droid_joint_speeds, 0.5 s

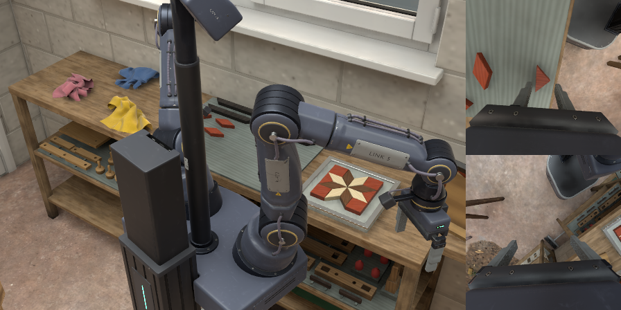R joints 47 -18 -5 108 -14 74 -24, 180 -471 302, -1 0 -100, 44 90 0, 110. L joints 12 24 -42 119 6 28 51, 280 448 63, 0 0 -100, -97 -25 0, 47. Torso joints 491. Base. Camera -657 -836 1174, 53 60 -60, 73 -68 -3

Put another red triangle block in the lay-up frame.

[0.00, 0.00, 0.00, 0.00, 0.00, 0.00, 0.00, 0.00, 0.11, 0.10, 0.10, 0.00, 0.08, -0.11, -0.07, 0.58, 0.000, 0.000, 0.000, 0.000]
